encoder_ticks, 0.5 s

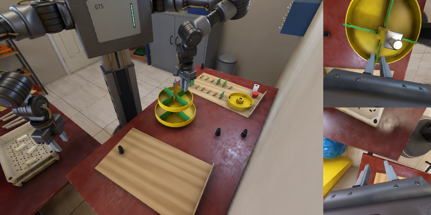R joints 93 63 -118 121 -66 -12 -88, 385 -405 140, 0 0 -100, -81 59 0, 40. L joints 93 32 -117 133 -69 -14 107, 369 220 162, 0 -1 -100, -99 -16 0, 16. Torso joints 791. Base. Camera 938 -217 679, -65 34 -68, 50 87 -5
3102,2763,700,3428,1291,1907,1041,40,3111,2408,720,3556,1264,1884,3261,16,791,0,0,2048

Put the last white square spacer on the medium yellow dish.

3105,2764,701,3430,1289,1909,1044,40,3166,2549,717,3552,1250,1940,3143,46,790,0,0,2048
